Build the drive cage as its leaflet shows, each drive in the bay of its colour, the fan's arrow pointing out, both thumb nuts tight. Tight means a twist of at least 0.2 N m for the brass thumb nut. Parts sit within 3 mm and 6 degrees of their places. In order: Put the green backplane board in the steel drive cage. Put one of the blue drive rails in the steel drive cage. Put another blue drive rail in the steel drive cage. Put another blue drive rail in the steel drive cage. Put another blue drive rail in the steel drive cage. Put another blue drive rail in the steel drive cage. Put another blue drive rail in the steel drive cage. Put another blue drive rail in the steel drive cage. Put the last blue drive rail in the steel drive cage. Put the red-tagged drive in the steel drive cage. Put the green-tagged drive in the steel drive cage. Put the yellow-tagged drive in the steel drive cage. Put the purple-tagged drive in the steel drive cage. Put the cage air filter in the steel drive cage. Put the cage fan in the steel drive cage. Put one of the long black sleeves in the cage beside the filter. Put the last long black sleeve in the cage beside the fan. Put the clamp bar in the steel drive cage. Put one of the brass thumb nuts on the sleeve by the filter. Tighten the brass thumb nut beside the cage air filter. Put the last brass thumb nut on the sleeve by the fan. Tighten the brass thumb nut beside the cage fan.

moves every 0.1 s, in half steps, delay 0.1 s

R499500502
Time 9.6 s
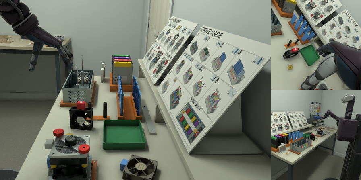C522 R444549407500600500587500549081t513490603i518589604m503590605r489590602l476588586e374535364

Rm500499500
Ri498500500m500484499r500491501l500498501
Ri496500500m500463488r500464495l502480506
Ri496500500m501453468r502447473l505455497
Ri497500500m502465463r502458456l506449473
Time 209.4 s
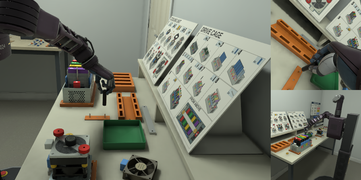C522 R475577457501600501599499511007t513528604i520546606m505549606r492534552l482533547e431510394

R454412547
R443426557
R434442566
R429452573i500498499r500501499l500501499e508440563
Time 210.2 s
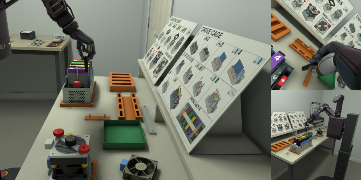C522 R451557482501600500599499511007t513528605i520545605m505549606r492534551l482534545e430483418

R448476551e482458562
R463486538e483468547
R480502524e488478536
R490514513e494490526
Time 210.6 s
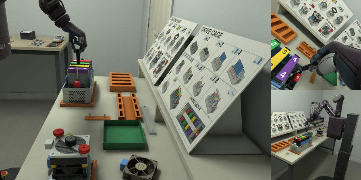C522 R443554490501600500599499511007t513528605i520545605m505549606r492534551l482534545e426476428

R496514505e500498513
hold
hold
hold
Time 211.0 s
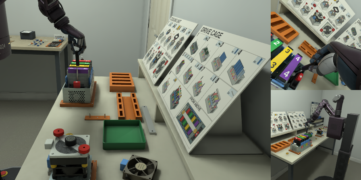C522 R443556490501600500599499512007t513528605i520545605m505549606r492534551l482534545e426475430

R498500504497500501500
hold
R498502504495500502500
R496502503495498502500
R496502503495498502500
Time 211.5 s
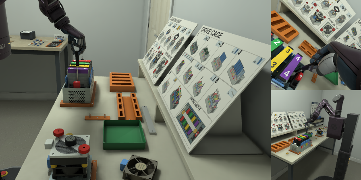C522 R442556490499600498599501512007t513528605i520545605m505549606r492534551l482534545e426475432

R496504503495500502500
R498508504
R498512504
R499516502
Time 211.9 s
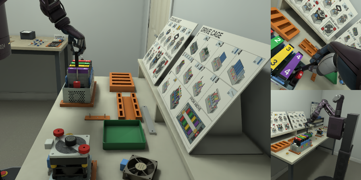C522 R442557490498600495599502512007t513528605i520545605m505549606r492534551l482534545e427476433

R499516502
R499510502
Rt499507498i499499500
hold
